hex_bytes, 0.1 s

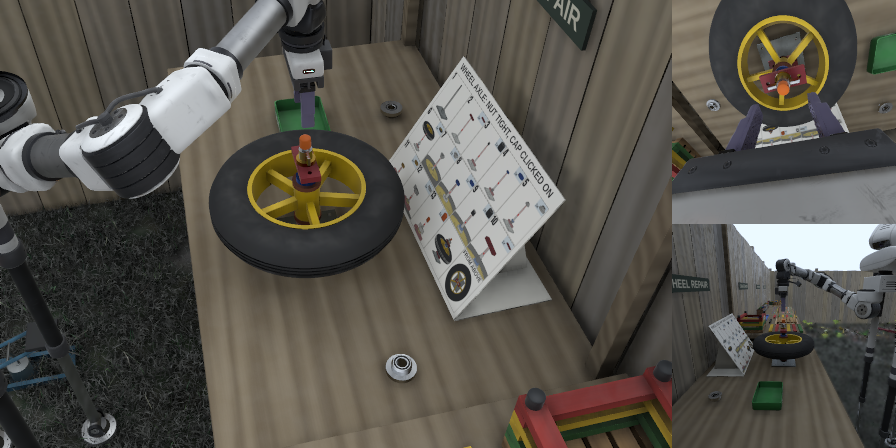R -49 698 953, 0 100 1, -21 -1 98, 60. Base. Camera 1823, 0 71 70, 100 -1 0

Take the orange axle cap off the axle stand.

8087FB80E8058037E5A3C800800800
